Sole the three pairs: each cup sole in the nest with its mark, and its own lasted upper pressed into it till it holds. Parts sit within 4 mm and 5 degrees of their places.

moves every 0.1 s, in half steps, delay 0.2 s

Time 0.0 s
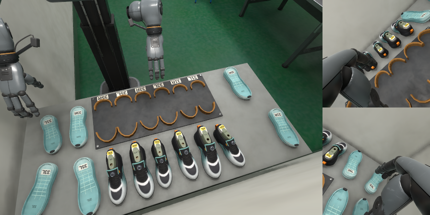C560 R391620327500600500514500401096t517487622i529606624m506607625r482607621e316601399 L490635380499600501486499599096t517513622i529394623m506393625r482393621e489625485

hold
B500500503
B500500510
B500500521
R502500500 B500500532
R504500501 L504500503 B500500542
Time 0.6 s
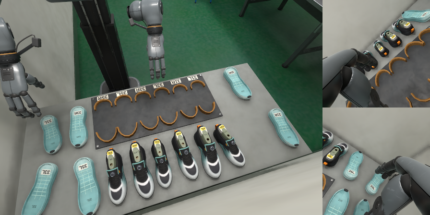C560 R393620327500600500516500401096t517487622i529606624m506607625r482607621e317601398 L491635382499600501485499599096t517513622i529394623m506393625r482393621e489625486

B500500550
R504498501 B500500557
B500500563
B500500569
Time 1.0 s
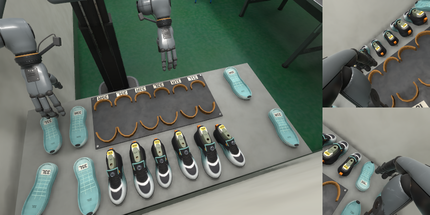C560 R417620328500600500531500405096t517487622i529606624m506607625r482607621e332601386 L506635398499600500469499595096t517513622i529394623m506393625r482393621e486625501

L501500503 B500500574
R502500501 B500500578
B500500580
B500500580
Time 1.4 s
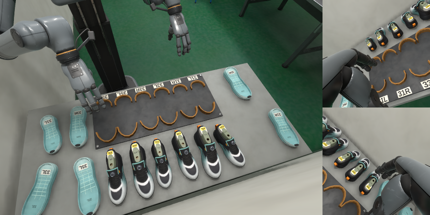C560 R450620335500600500551500414096t517487622i529606624m506607625r482607621e354601373 L521635423499600500449499586096t517513622i529394623m506393625r482393621e479625520

B500500578
B500500577
B500500573
B500500568
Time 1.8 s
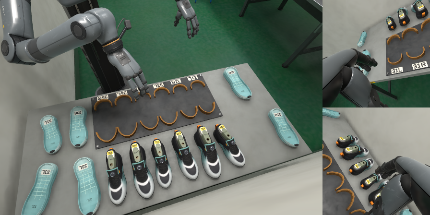C560 R483620351500600500570500429096t517487622i529606624m506607625r482607621e380601365 L531635454499600500430499571096t517513622i529394623m506393625r482393621e467625537

B500500562
R497500500 B500500555
L499500498 B500500546
B500500537
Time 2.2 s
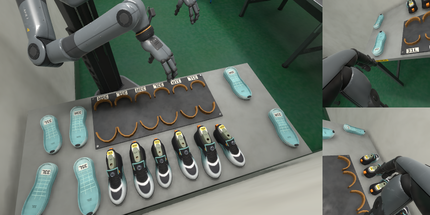C560 R504620368500600500581500442096t517487622i529606624m506607625r482607621e398601364 L533635477499600500419499558096t517513622i529394623m506393625r482393621e457625547

R498500497 B500500528
L501498497 B500500518
B500500508
R496500497 L498500496 B504500502
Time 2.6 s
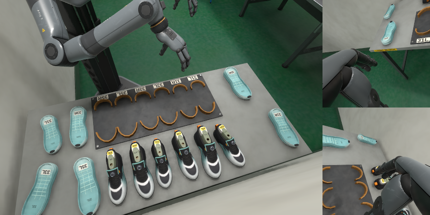C560 R515620379500600500587500451096t517487622i529606623m506607625r482607621e412601364 L532635491499600500413499549096t517513622i529394623m506393625r482393621e449625553

L498500496 B513500500
B525500499
B535500499
B545500500
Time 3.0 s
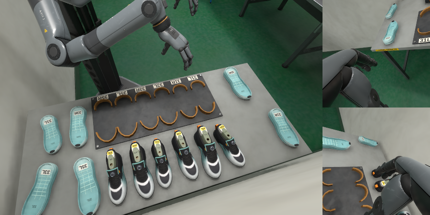C560 R519619378500600500588500452096t517487622i529606624m506607625r482607621e418601361 L536634489500600499413500549096t517513622i529394623m506393625r482393621e453625551

B552500500
B558500500
B563500500
R502500499 B565500501
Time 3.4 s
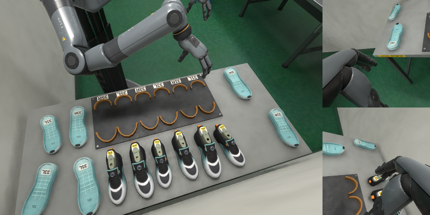C560 R539620367500600500587500452096t517487622i529606623m506607625r482607621e437601351 L557635478499600500413499549096t517513622i529394623m506393625r482393621e472625540

B565500501
B563500501
B560500500
B553500500
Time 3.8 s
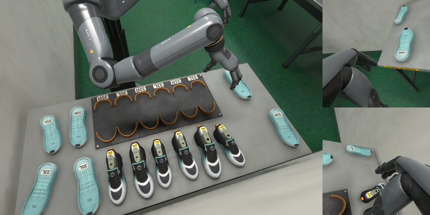C560 R562620355500600500588500452096t517487622i529606624m506607625r482607621e456601340 L579635466499600500413499548096t517513622i529394623m506393625r482393621e491625530

B546500500
B538500500
B528500500
B517500500
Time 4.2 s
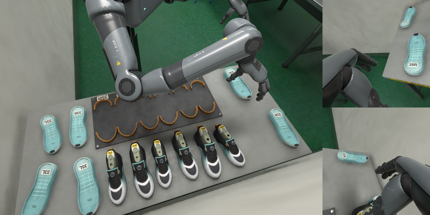C560 R584620343500600500588501452096t517487622i529606623m506607625r482607621e481601327 L600635454499600500413499548096t517513622i529394623m506393625r482393621e515625517

hold
B500500494
B499500483
B500500469
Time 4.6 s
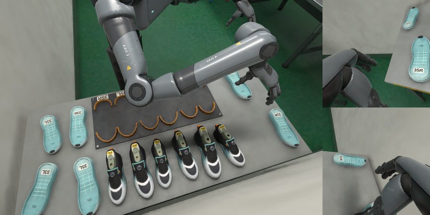C560 R587620340500600500587501451096t517487622i529606623m506607625r482607621e484601325 L604635452499600500413499549096t517513622i529394623m506393625r482393621e519625514

R500502496 B500500458
L503502494 B500500449
R500502496 L500500496 B500500441
L497498499 B500500434
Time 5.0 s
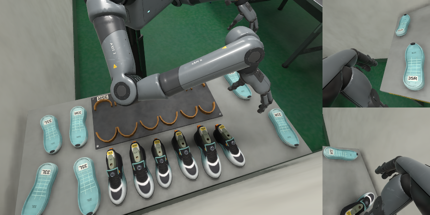C560 R575620328500600500581500442096t517487622i529606623m506607625r482607621e470601324 L605635436499600500419499559096t517513622i529394623m506393625r482393621e528625508

R496498501 B500500428
B500500425
L500500497 B500500422
L500500497 B500500423
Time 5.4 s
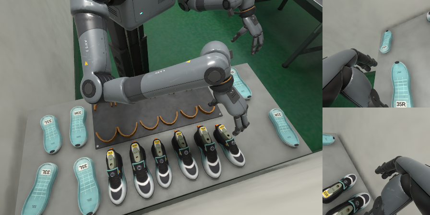C560 R548620308500600500567500426096t517487622i529606623m506607625r482607621e446601327 L601635408499600500433499574096t517513622i529394623m506393625r482393621e541625495

B500500424
B500500427
B500500431
B500500438
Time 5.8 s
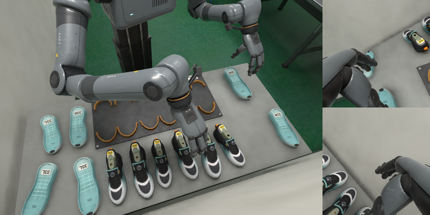C560 R516620294500600500548500412096t517487622i529606623m506607625r482607621e421601336 L590635379499600500452499588096t517513622i529394623m506393625r482393621e552625477

B500500446
B500500455
L501500503 B500500466
R503498503 L503500503 B500500477
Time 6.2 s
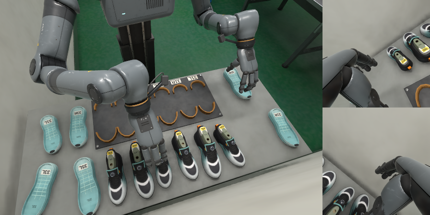C560 R493620289500600500534500406096t517487622i529606623m506607625r482607621e407601343 L579635361499600501466499594096t517513622i529394623m506393625r482393621e557625465

B500500489
R506500502 L503500503
R504500499
hold
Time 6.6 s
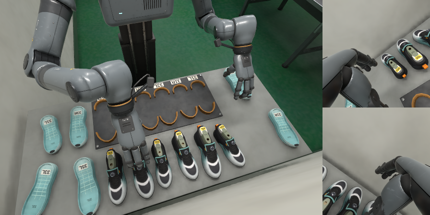C560 R484620288500600500528500404096t517487622i529606623m506607625r482607621e400601349 L575635355499600501472499596096t517513622i529394623m506393625r482393621e558625459

hold
hold
R500502500
R500510500e500510500 L500510500e500510500
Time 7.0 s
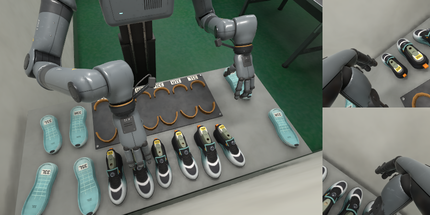C560 R485620288500600500528500404096t517487622i529606623m506607625r482607621e400601348 L575635356499600500472499596096t517513622i529394623m506393625r482393621e558625459

R500526500e500528500 L502528501e500528500
R500542500e500540500 L500542500e499540502
R500550500e499544502 L500550500e497542503
R500550500e499544502 L500550500e497542503
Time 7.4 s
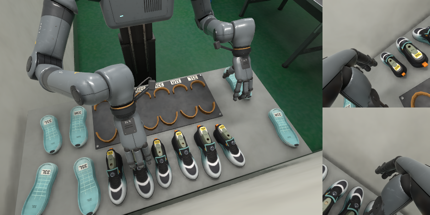C560 R485626288500600500529500404096t517487622i529606623m506607625r482607621e400606348 L575641356499600500472499596096t517513622i529394623m506393625r482393621e558630460

R500546500e499542502 L500544500e499542502
R500538500e500540500 L500538500e500540500
R500536500e500538500 L500536500e501540498
R500528500e501536496 L500528500e504540495
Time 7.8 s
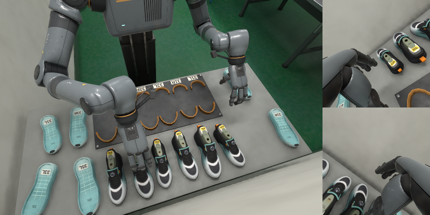C560 R485636288500600500528500404096t517487622i529606623m506607625r482607621e400616349 L575651356499600500472499596096t517513622i529394623m506393625r482393621e558639460

Re501522496 L500514500e506526496
L500502500
hold
hold
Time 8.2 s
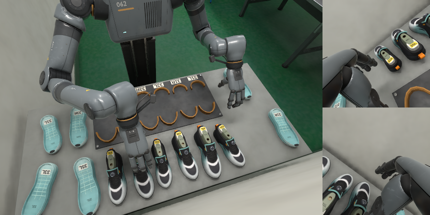C560 R485640288500600500529500404096t517487622i529606623m506607625r482607621e400621348 L575655356499600500472499596096t517513622i529394623m506393625r482393621e558644459

R499502502
R496502501500504500500t500501500i500499500r500499500 L503500499500504500500r500501500
R470502503500524500500m500499500e471478499 L523492493502524501500t500496501i500502501m500501500
R439504507501546498500m500498500r500498500e447454495 L546482488504544499500t500498501m500502500r500502500
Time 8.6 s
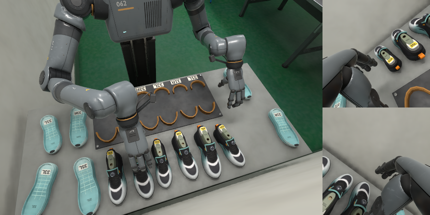C560 R485639288500600500528500404096t517487622i529606624m506607625r482607621e400621348 L575655356499600500472499596096t517513622i529394623m506393625r482393621e558644459

R418506511501562498500r500499500e436440496 L559476486506558500500t500496501i500502501r500502500
R406508511501570498500t500501501i500499501m500498500r500498500e441430495 L566472484506568500500m500502500r500503500
R406508511501574498500r500499500e449426494 L569470481506570500500t500495501i500502501m500499500r500503500e571458443
R408508512501576498500t500502501i500498501m500498500r500498500e462426494 L569470481505570497500t500490503i500505502m500501501r500504500e565454435
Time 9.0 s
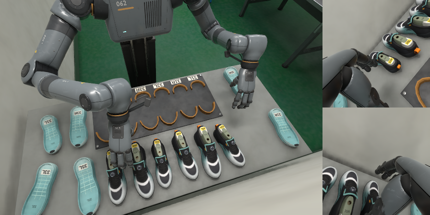C560 R470641290502600500491500400096t517488622i529605624m506605625r482605621e391612348 L585651353500600505508495600096t517510623i529396624m506395625r482396621e569639455

R410508513500576500500r500499500e472430495 L568470480505570497500t500499500i500503500m500505500e562448434
R413510516502576501500t500502501i500498501m500498500r500498500e481434494 L567472482505570497500t500495501i500504501m500503500r500504500e557442430
R419510518502576501500t500505501i500497501m500499500r500499500e487440494 L567472482504570495500t500504499i500498499m500500499r500502500e551436428
R423510517500576500500t500502500i500498500m500498500r500499500e491446495 L564472483504568495500t500500499i500499499m500504500r500503500e552418439
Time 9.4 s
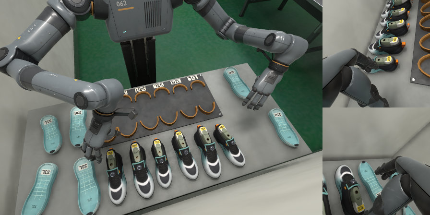C560 R450643292503600498438500421096t517490623i529603624m506603625r482603621e381597347 L601644349505600508558491581087t517504624i528403626m506398625r483400621e584629442

R425512517500576500500t500503501i500498500m500499500r500499500e495450496 L560474484502564494500t500501499i500498498e548408449
R429512519500576500500t500507502i500497501m500497500r500498500e497452497 L552478488502554494500i500498498m500505500e535416457
R434512523500576500500t500499500i500503499m500499500e496458499 L529488495501530496500t500500499
R438514524500576500500t500504501i500501500m500498501e501462498 L511494499
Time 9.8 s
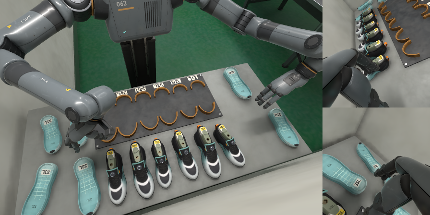C560 R433645296502600496405500468089t517494624i528597626m506602624r483601621e378585347 L615639346511599506589487543083t517504624i528406627m506402625r483403621e595612428

R442514523500576500500t500496499i500503499m500499500e500468500 Lt500498500i500496499m500501500e501498498
R446516524500576500500t500501500m500498500r500499500e494482506 Lt500500501i500501500
R448518525499578502500t500507501i500498500m500497500e494492506 Li500501500
R451520526499576502500t500500499i500499499m500499500r500499500
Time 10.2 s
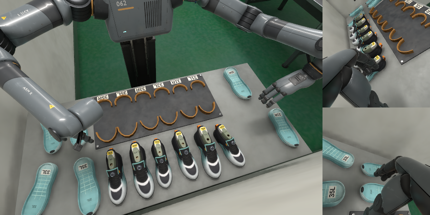C560 R419648301499600494403501526087t517496624i528598626m506599625r483600621e378576347 L618637345513599505593486535084t517503623i528401625m506403624r483403621e597606424

R456520526500576500500t500501500i500499500m500499500r500499500
R457520528500576500500t499495499i500502499m500501500r500499500 Lt500499499
R461520529499574502500i500501500
R465522531501574503500t500498500m500501500r500499500
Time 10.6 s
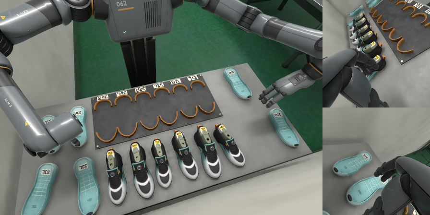C560 R408653308494600495440501580084t517497624i528598625m506598625r483599621e374577351 L617638345513599505592486535083t517503624i528403625m506404624r483403621e597606424

R469522530499574502500t500503500i500499500m500499500
R471524531499576502500t500501500m500499500r500499500
R474524534502576501500t500502500
R478524535502574501500t500509501i500495501m500497500
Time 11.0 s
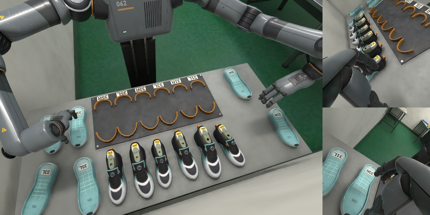C560 R400658315491600499494500600084t517497624i528597625m506598625r483598621e368578357 L618638345513599505592486535083t517503623i528403625m506404624r483403621e597606424

R482526536499576502500t500501500i500499500m500499500
R486526535499574502500t500505501i500497501m500498500
R490526537500574500500t500494499i500502499m500501500
R491528539500574500500i500502499
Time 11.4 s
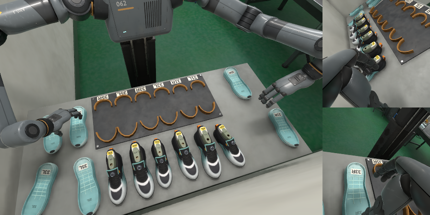C560 R396663321490599504543500590078t517501625i528595626m506596625r483598621e364577363 L617638345513599505592486535083t517503623i528403625m506404624r483403621e597606424

R493528540502574501500
R493526540503574499500t500498499
R495524536501566498500
R496522530500556500500
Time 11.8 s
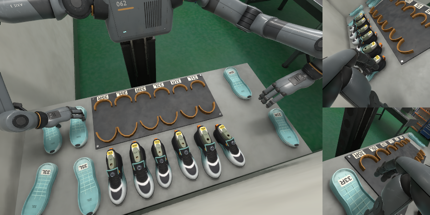C560 R394670331494599511589500546084t517496624i528597625m506597625r483598621e358569375 L617638345513599505592486535083t517503623i528403625m506404624r483403621e597606424

R498512518500532500500
R500504506
R502502501498500499500
hold
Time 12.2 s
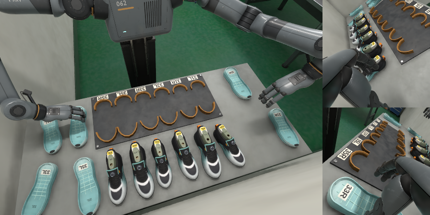C560 R394673335497599513598500521084t517496623i528597625m506597625r483598621e357565380 L617638345513599505592486535083t517503623i528403625m506404624r483403621e597606424

hold
hold
R500498500
hold
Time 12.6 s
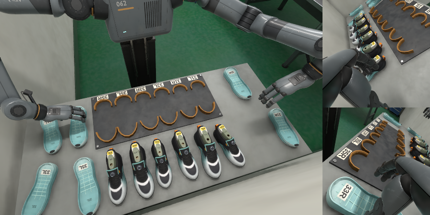C560 R394673335497599512598500521084t517496623i528597625m506597625r483598621e357565380 L617638345513599505592486535083t517503623i528403625m506404624r483403621e597606424

R500498500
hold
hold
hold
R503522499
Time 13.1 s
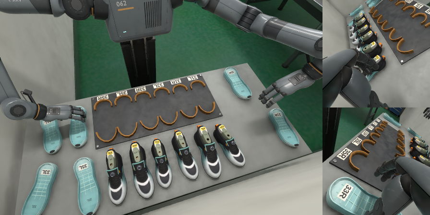C560 R394673335497599512598500521084t517496623i528597625m506597625r483598621e357564380 L617638345513599505592486535083t517503623i528403625m506404624r483403621e597606424

R505546497
R507560498501502498500
R505562497t500503500i500497500m500498500r500497500e502542480
R503556499t500505501m500499500r500495500e504538480
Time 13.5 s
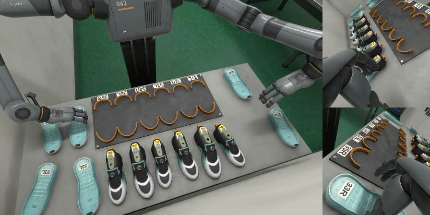C560 R395681335498599512598500521084t517496623i528597625m506597625r483598621e357571377 L617638345513599505592486535083t517503623i528403625m506404624r483403621e597606424

R500546500t500514501i499492501m500496500r501493500
R499528502t500501500i500496500m500496500r500497500
R501510503t500497500i499492500m500491500r501493500
Ri499490500m500488500r500499500
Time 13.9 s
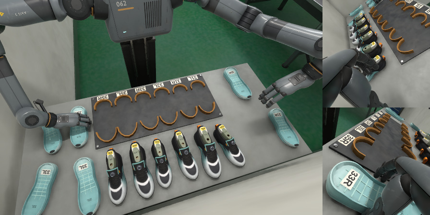C560 R395691335498599512598499520072t517504624i528591625m506594625r483592621e357577374 L617638345513599505592486535083t517503623i528403625m506404624r483403621e597606424

R500500500i499489500m500488500
Rt500509501i500497500m500499500r500499500
Rt501527499i499491499m500499499r500496500
Rt502543494i499482497m500493498r500494500
